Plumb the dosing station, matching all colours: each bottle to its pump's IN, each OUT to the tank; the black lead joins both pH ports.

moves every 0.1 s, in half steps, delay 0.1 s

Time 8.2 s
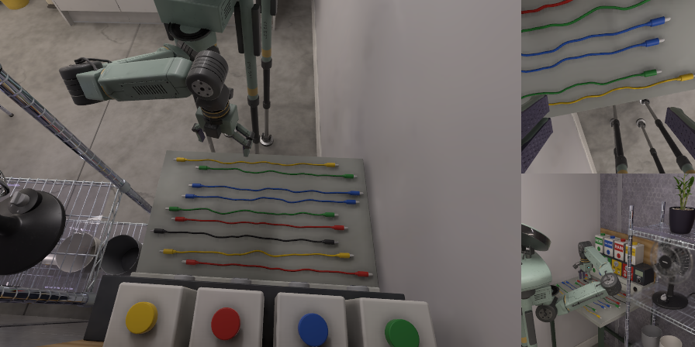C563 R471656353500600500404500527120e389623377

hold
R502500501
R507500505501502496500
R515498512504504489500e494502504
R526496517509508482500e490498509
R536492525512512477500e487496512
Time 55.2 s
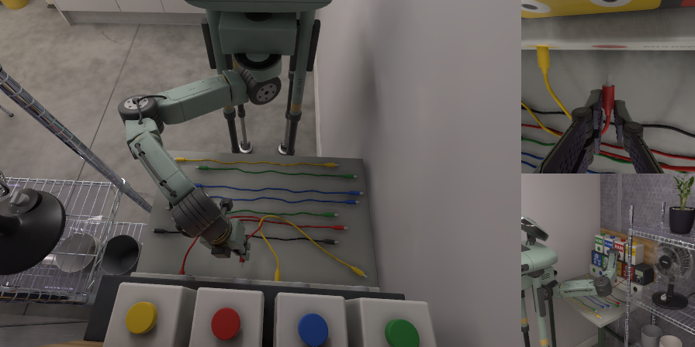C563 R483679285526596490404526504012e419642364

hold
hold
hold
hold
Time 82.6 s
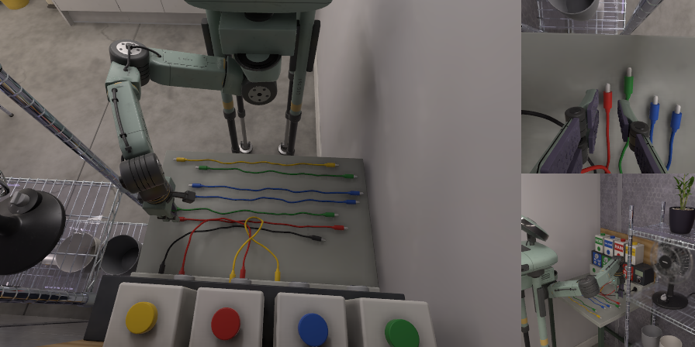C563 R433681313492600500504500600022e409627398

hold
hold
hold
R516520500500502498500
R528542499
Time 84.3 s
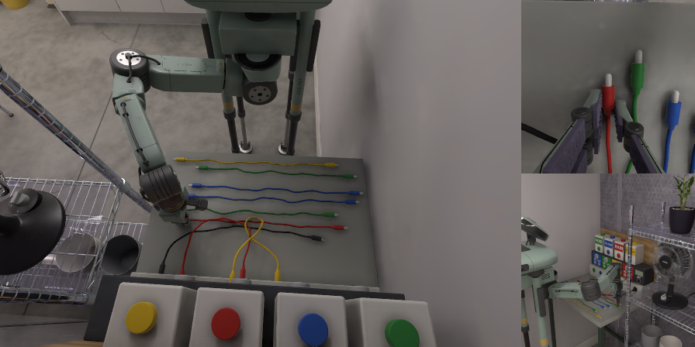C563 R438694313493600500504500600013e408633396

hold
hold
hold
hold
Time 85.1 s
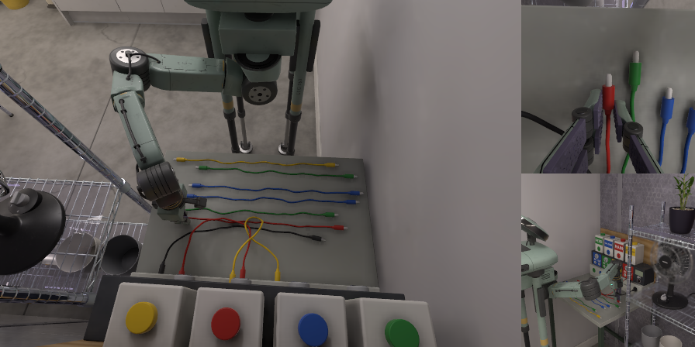C563 R438688313493600500503500600012e409630397

R506392519500450500500e510464517
R514404535500450500500e507472525
R517436542502460500500e503484530
R517466542502472500500
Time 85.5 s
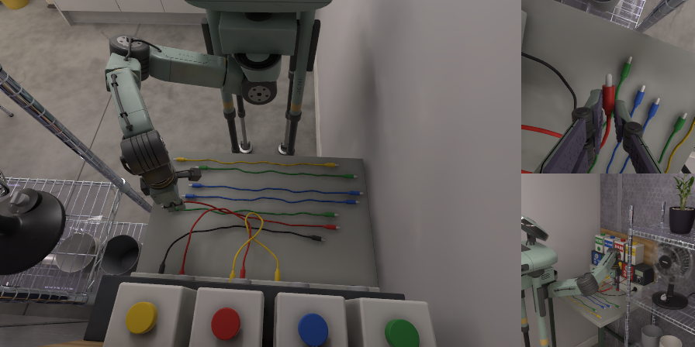C563 R440664318493600496466501594012e411623402

R521480548502474500500
R528482555502472500500
R536486550502472500500
R541490540500472500500
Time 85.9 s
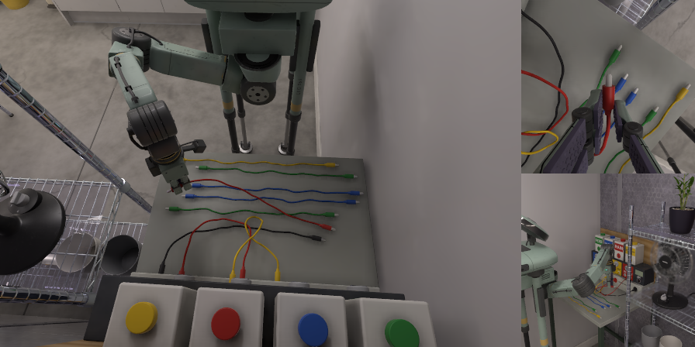C563 R444660327493600496450500587012e410623407

R547494521502474498500
R547496503502476498500e504494477
R544498481502476500500
R536500466500478500500
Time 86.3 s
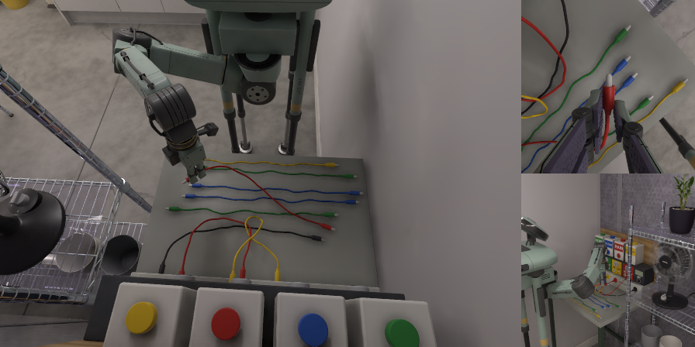C563 R455658332494600495432500574012e410623405

R529500453500476498500
R525498439500472498500
R523498417498462500500e517502420
R520498393498450500500e524506405
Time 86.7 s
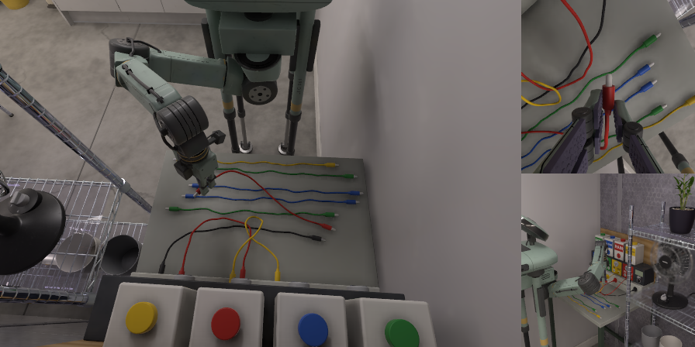C563 R461658320496600495419500559012e413624390

R513500382498448500500e529512400
R507502381498448500500e534518404
R504510395498452500500e533520418
R502516409498458500500e529520434
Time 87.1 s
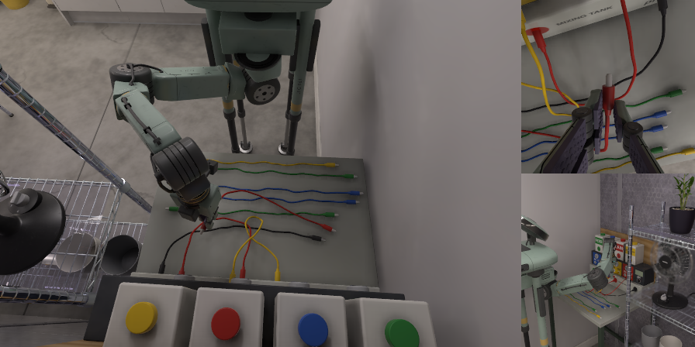C563 R464658296499600494403500524012e420627369

R499520434496470500500e521516453
R497520454496482500500e513512472
R498522462
R498520462
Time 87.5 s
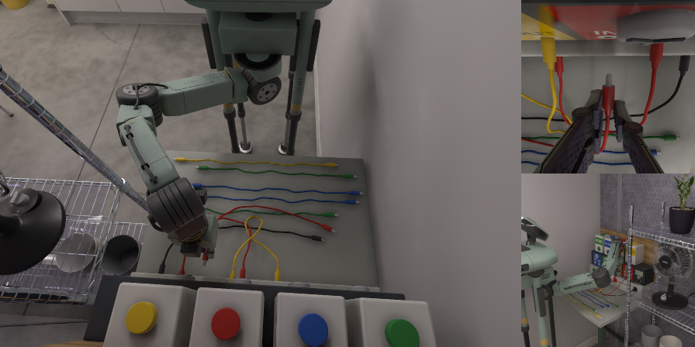C563 R464662283500600493400500505012e423630362

R499514476
hold
R498500500
hold
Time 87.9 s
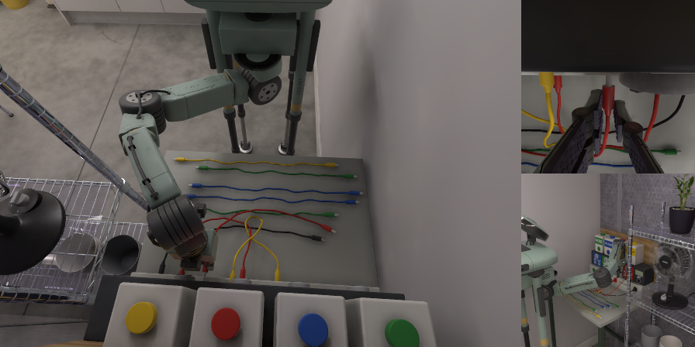C563 R464664278500600493400500505012e425631359

R500500498
R501500490500498500500
R500500482500496502500
R498500482
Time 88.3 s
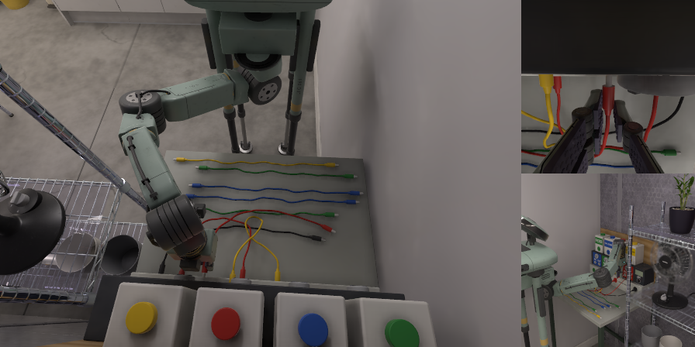C563 R463664278500600493400500505012e425631359

R498500484
R498500484498498500500
R498500484496498500500
R500502480494500501500
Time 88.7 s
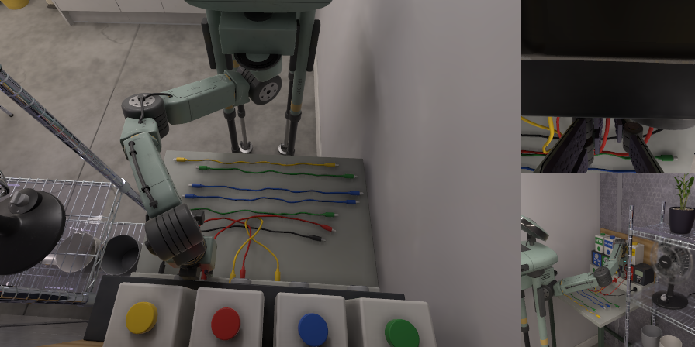C563 R463664274499600493400500503012e427631356

R499504474492502499500
R499504472
R499504470
R499504472
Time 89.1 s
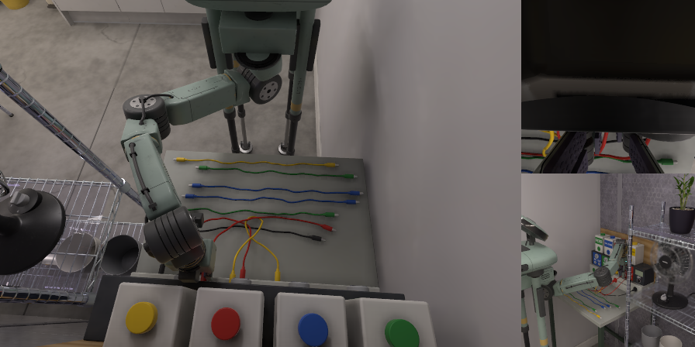C563 R463664272500600492400500503012e428632355

R500504480
R499502490496500500500e498494504
R498500502498500500500e495492509
R500500504500500500500
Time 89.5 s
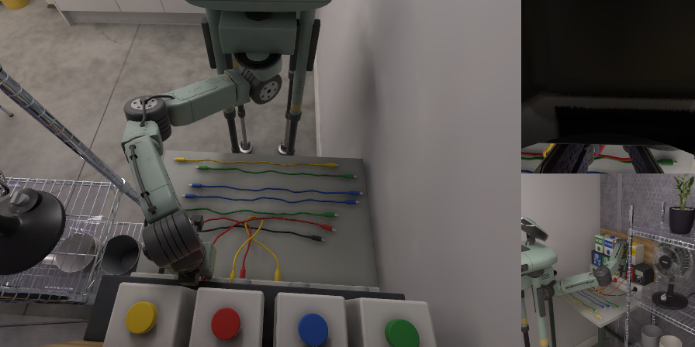C563 R463664272500600493400500503012e428631355

hold
R500500502
hold
R500500502500500500510
hold
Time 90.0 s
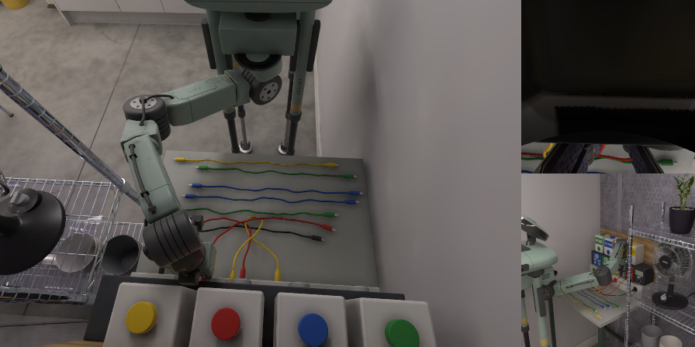C563 R463664272500600492400500503012e428631355

hold
hold
R500498504
R500484522500496500500
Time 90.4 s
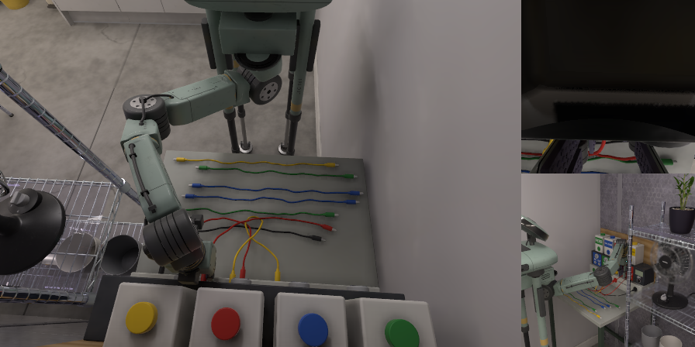C563 R463664272500600492400500503022e428631355

R503470544500490500500
R512468575500478500500e471486545
R525474598500466500500e464486558
R547486601502460500500e472474559
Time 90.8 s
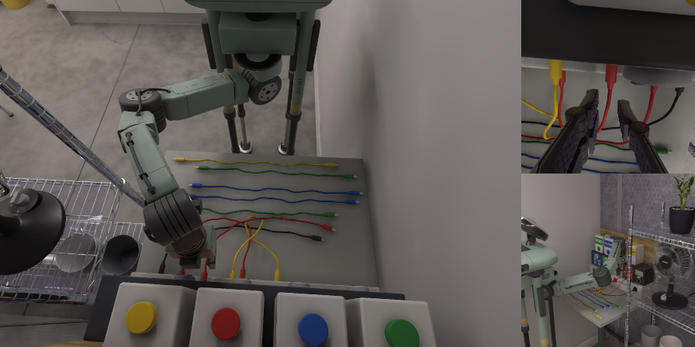C563 R465659284500600492400499492022e422628365

R571498593502458500500e484478540
R590508583502458500500e494492515
R597512578502458498500e502504496
R597516574504458498500e506508483
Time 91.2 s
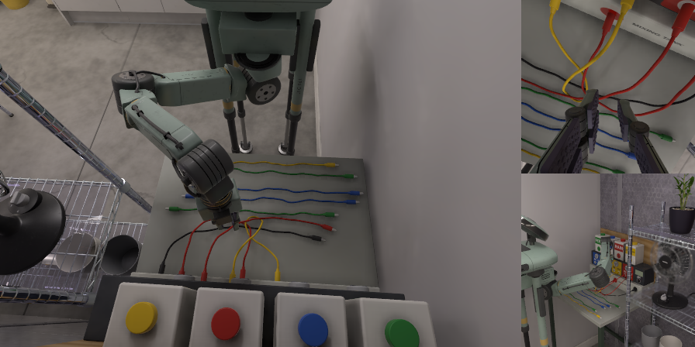C563 R481659303502600492407499462022e420626370

R599520574502458500500e511508475
R599522574502458500500e517506468
R599524574502456498500e522508461
R598526572502456498500e529506455
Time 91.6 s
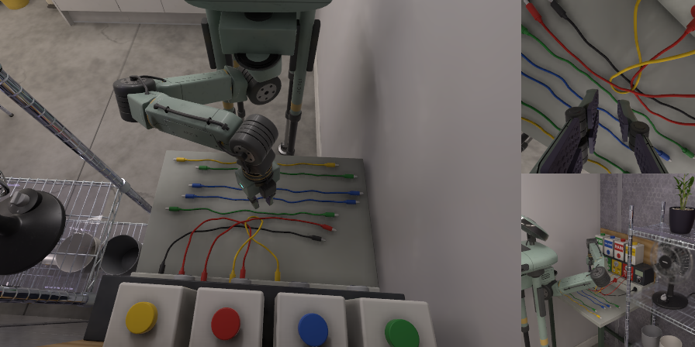C563 R499662317503600493421499439022e422626366

R598524572502458498500e538502447
R599524574502458500500e548496442
R596524572502458498500e557504435
R597524574502458498500e568510428
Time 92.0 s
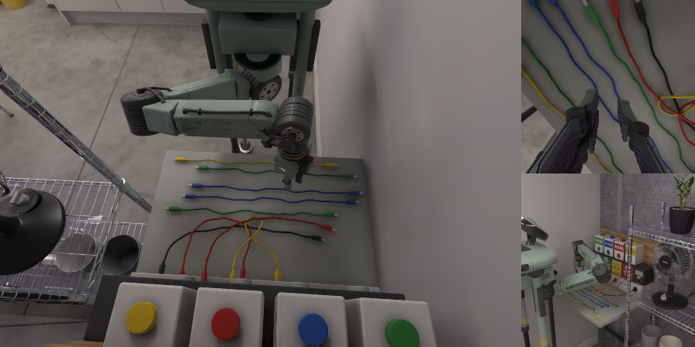C563 R522668334505600495447499415022e433626352

R599524574502458498500
R596524572502458500500
R594524570502458498500
R583528561500462498500
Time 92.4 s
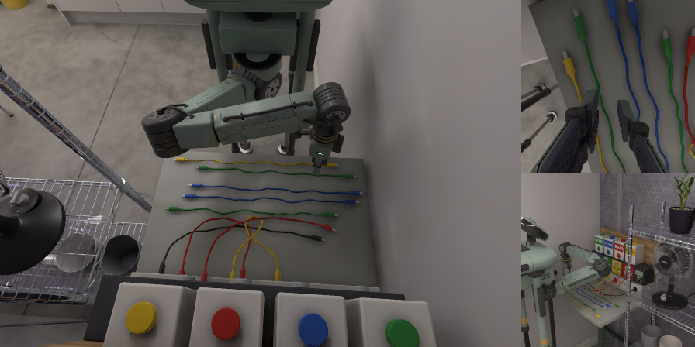C563 R542673350506600498476499403022e453626337

R564530549500470498500e575496466
R540532530502480498500e548502481
R517528512502490498500
R504518502
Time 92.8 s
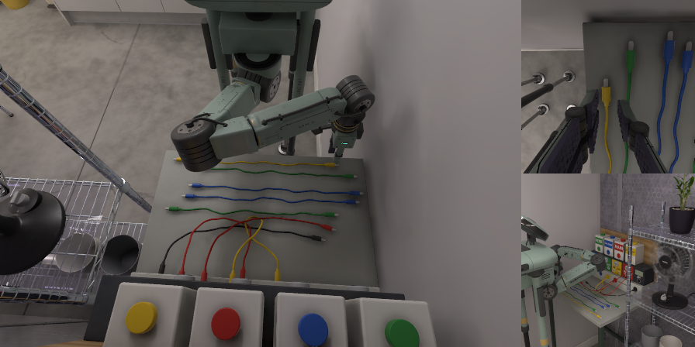C563 R553679358507600499494499400022e463625332

hold
hold
hold
R484522500
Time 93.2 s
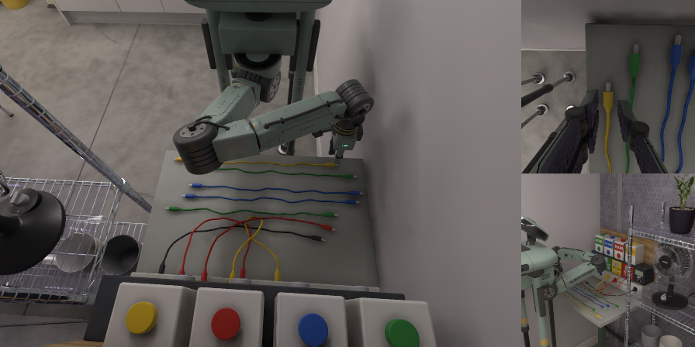C563 R554681359508600499495500400022e463626332

R472542501
R474550501
R484546502
R492536501
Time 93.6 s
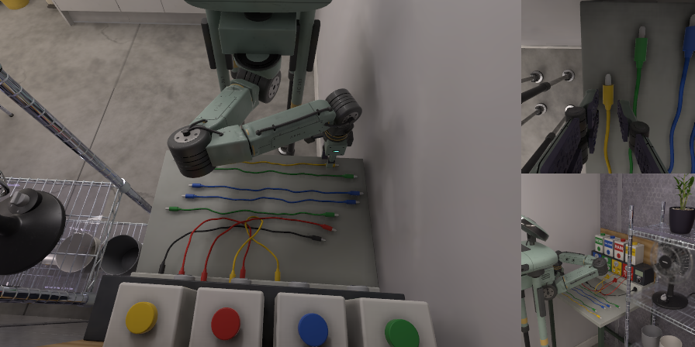C563 R549691359508600500495500400022e458632332

R498526500
hold
R500504500
R500502500
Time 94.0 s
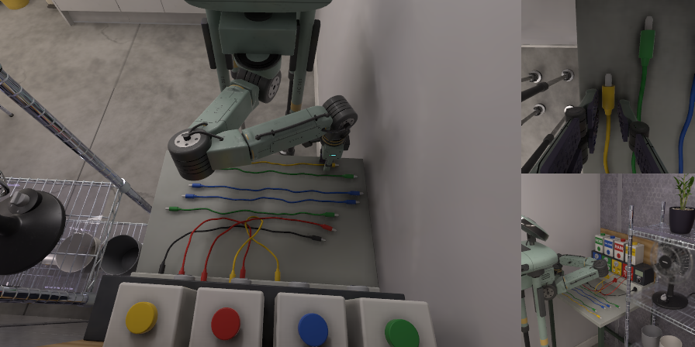C563 R549694359508600500495500400022e458634332

R500502500500500500478
hold
hold
hold
hold
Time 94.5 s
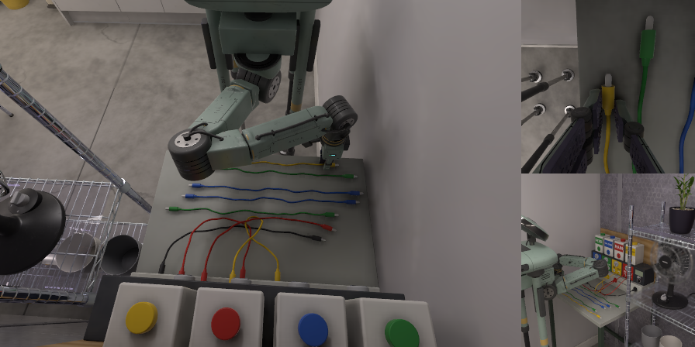C563 R549694359508600500495500400013e458634332

hold
hold
hold
hold
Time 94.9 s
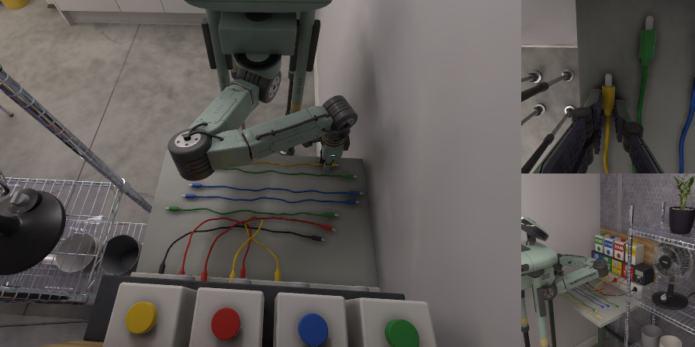C563 R549694359508600500495500400012e458634332

hold
hold
hold
R500476500
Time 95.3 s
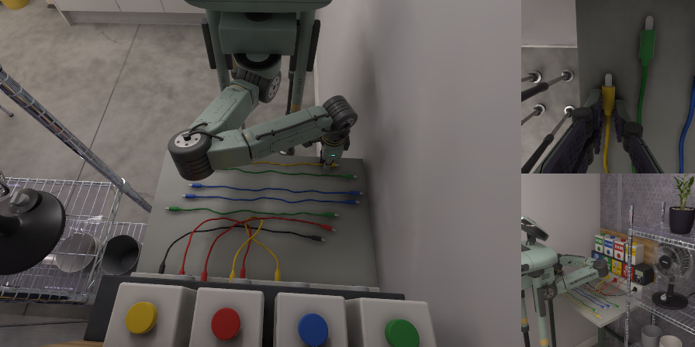C563 R549694359508600500495500400012e458634332

R500452500500504500500e495474509
R500448498500510500500e497468512
R498456496500514500500e497472512
R492446487500522500500
